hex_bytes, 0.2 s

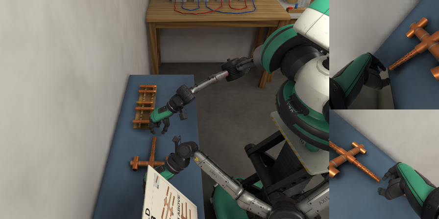R -54 795 690, -7 100 -6, -100 -8 -5, 13, tips 15 27 124, 15 67 125, 7 43 73, -10 40 64, -22 39 59. L -62 795 398, -6 95 -31, 99 10 12, 13, tips 15 -27 124, 15 -67 125, 6 -44 74, -10 -40 66, -21 -39 60. Base. Camera 837, -2 69 72, 100 3 0

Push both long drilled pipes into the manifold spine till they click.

7C07E38097C591C7E5DB680080080080080080080180280E8008008128008008007F37E8817800800800DBC800800800800800800800800800800800800800800800800800800
